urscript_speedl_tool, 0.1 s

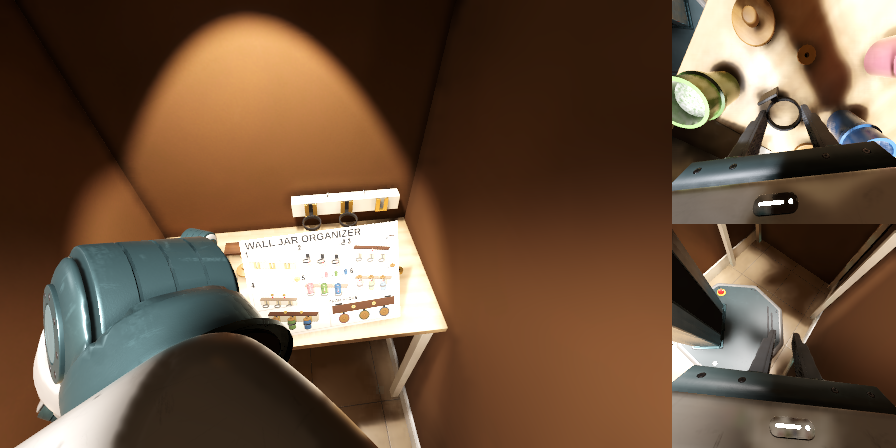R 220 950 -121, -24 81 54, 85 -10 52, 30. L -336 817 479, 2 100 3, -81 0 58, 63. Base. Head 48 46. Camera 1651, 0 72 69, 100 0 0

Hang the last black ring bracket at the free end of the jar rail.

speedl(in_tool([0.000, 0.000, 0.000, 0.00, 0.00, 0.00]), a=5) # right
rq_move(195) # right
speedl(in_tool([-0.033, 0.009, -0.159, 0.02, 0.00, 0.52]), a=5) # left
rq_move(150) # left
set_base([0.000, 0.000, 0.00])
set_head([0.00, 0.00])
